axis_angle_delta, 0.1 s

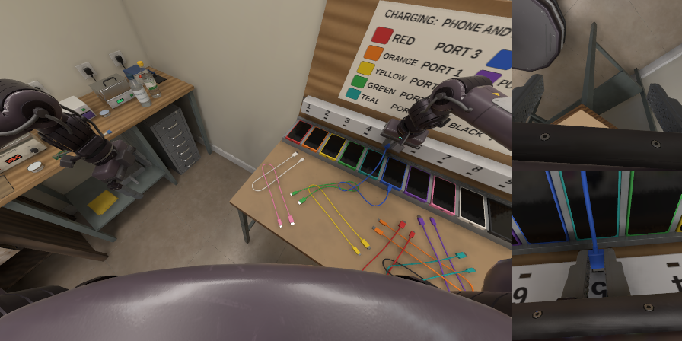R 585 -516 151, 32 -22 -92, 57 82 0, 15. L 415 358 178, 3 -25 -97, 99 12 0, 110. Base. Head 0 55. Camera 127 0 637, 57 0 -82, 0 -100 0

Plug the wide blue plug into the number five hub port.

right position: 0.5 -0.3 0.0; rotation: -0.74 -0.67 -0.04 0.1; gripper: 0.0
left position: 0.0 0.0 0.0
